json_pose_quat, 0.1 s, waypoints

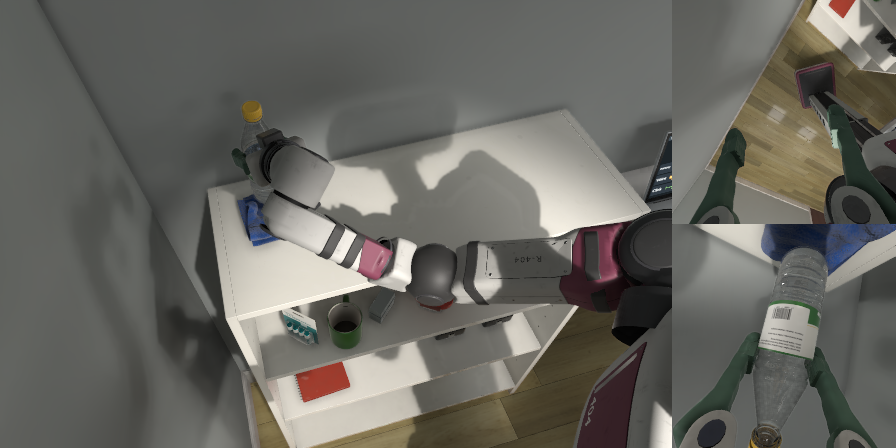R 671 -266 1217, 71 -49 -51, 57 82 1, 56. L 272 288 1314, 0 0 -100, 0 -100 0, 100. Camera 281 205 1802, 29 -53 -80, -90 -43 -4
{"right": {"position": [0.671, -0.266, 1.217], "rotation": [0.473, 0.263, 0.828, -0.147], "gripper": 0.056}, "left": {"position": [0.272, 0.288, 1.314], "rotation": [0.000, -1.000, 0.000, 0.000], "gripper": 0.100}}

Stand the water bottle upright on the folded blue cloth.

{"right": {"position": [0.673, -0.263, 1.217], "rotation": [0.475, 0.256, 0.829, -0.146], "gripper": 0.055}, "left": {"position": [0.271, 0.287, 1.315]}}
